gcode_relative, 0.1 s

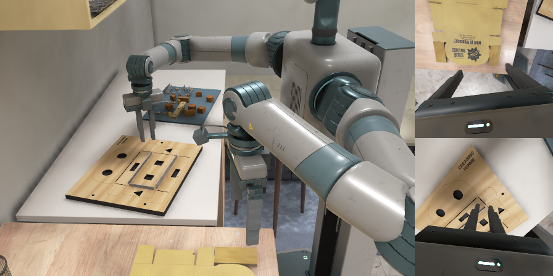R 552 -239 81, 1 0 -100, -97 -24 0, 26. L 355 365 207, 0 0 -100, 0 -100 0, 128. Base. Camera 516 980 761, -12 -86 -50, -99 16 -3

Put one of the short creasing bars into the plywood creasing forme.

T1 G91 G1 X-7.2 Y-23.1 Z0.0 A0.1 B0.1 C-1.5 S26.0
